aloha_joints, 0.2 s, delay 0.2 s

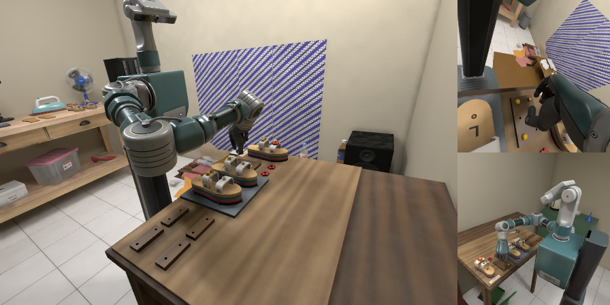R joints 78 34 -82 111 114 -74 -61, 361 36 65, -2 3 -100, -68 73 3, 11, tips 17 29 106, 18 66 108, 7 43 74, -10 40 66, -22 39 60. Torso joints 635. Base. Camera 698 -644 390, -44 81 -39, 89 45 -9
[1.355, 0.595, -1.430, 1.938, 1.986, -1.284, -1.063, 0.11, 0.017, 0.029, 0.106, 0.018, 0.066, 0.108, 0.007, 0.043, 0.074, -0.010, 0.040, 0.066, -0.022, 0.039, 0.060, 0.635, 0.000, 0.000, 0.000]

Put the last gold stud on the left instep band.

[1.308, 0.563, -1.470, 1.947, 1.899, -1.171, -0.972, 0.11, 0.017, 0.028, 0.107, 0.018, 0.066, 0.108, 0.007, 0.043, 0.075, -0.010, 0.040, 0.067, -0.021, 0.039, 0.059, 0.634, 0.000, 0.000, 0.000]
